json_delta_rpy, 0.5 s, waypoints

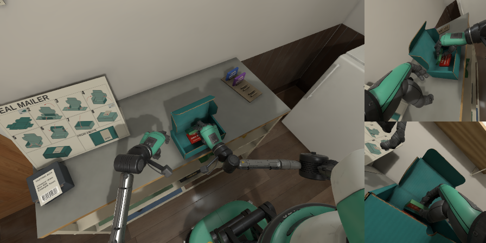R 549 12 867, 75 2 -66, 66 3 75, 7, tips 15 34 125, 24 55 126, 6 57 125, -10 43 56, -22 41 51. L 508 202 935, 11 -13 -99, -65 74 -17, 47, tips 14 -16 124, 23 -78 126, 6 -78 125, -10 -40 66, -22 -39 60. Base. Camera 222 260 1578, 47 -25 -85, -46 -89 0

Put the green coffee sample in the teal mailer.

{"right": {"position": {"x": 1.3, "y": 0.0, "z": -11.9}, "rotation": {"roll": 0.4, "pitch": 0.2, "yaw": -0.3}, "grip": 0.00, "thumb": {"thumb_x": 2.2, "thumb_y": 11.9, "thumb_z": -3.5}, "index": {"index_x": -1.4, "index_y": -6.8, "index_z": -2.4}, "middle": {"middle_x": -0.2, "middle_y": -5.5, "middle_z": -2.5}, "ring": {"ring_x": 0.2, "ring_y": -0.1, "ring_z": 0.1}, "little": {"little_x": 0.6, "little_y": -0.4, "little_z": 0.3}}, "left": {"position": {"x": -6.8, "y": 3.2, "z": 1.1}, "rotation": {"roll": 0.2, "pitch": 0.1, "yaw": -1.0}, "thumb": {"thumb_x": 0.6, "thumb_y": 0.3, "thumb_z": 0.6}, "index": {"index_x": 0.4, "index_y": -0.7, "index_z": 0.0}, "middle": {"middle_x": 0.0, "middle_y": 0.6, "middle_z": 0.0}, "ring": {"ring_x": -0.1, "ring_y": -0.2, "ring_z": -0.8}, "little": {"little_x": 0.4, "little_y": -0.3, "little_z": 0.3}}, "base": {"forward": -0.1, "left": 0.0, "turn_left": 0.0}}
